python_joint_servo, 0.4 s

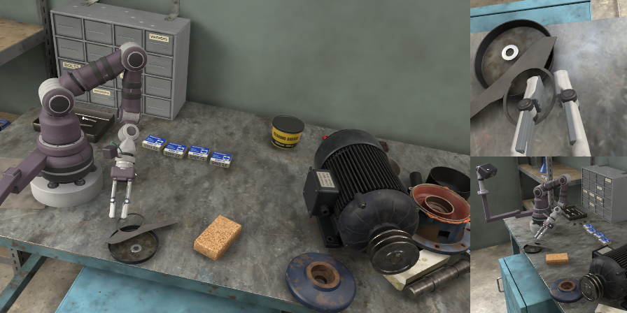R joints -38 57 -8 138 40 5 -66, 177 -94 43, 17 -75 -64, -98 -21 0, 13. Camera 483 -769 711, -7 83 -56, 98 17 12
arm.servo_j([-0.660, 0.997, -0.133, 2.409, 0.702, 0.086, -1.149])
arm.gripper.move(0.013)

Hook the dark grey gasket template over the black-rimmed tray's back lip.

arm.servo_j([-0.684, 0.664, -0.183, 2.464, 0.748, 0.262, -1.373])
arm.gripper.move(0.058)
